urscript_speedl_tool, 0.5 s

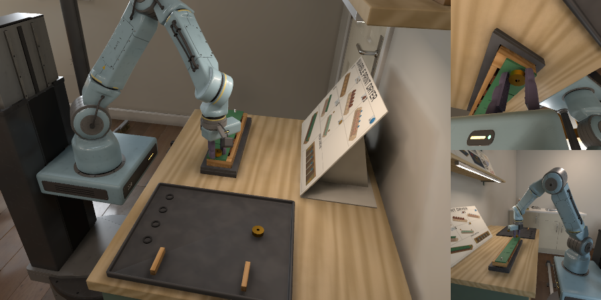R -22 510 806, 0 100 0, -81 0 -58, 26. Base. Camera 575, 1 53 85, 100 -2 0

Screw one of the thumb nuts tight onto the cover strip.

speedl(in_tool([0.000, 0.008, 0.000, 0.00, 0.00, 0.00]), a=5)
rq_move(115)
set_base([0.000, 0.000, 0.000])
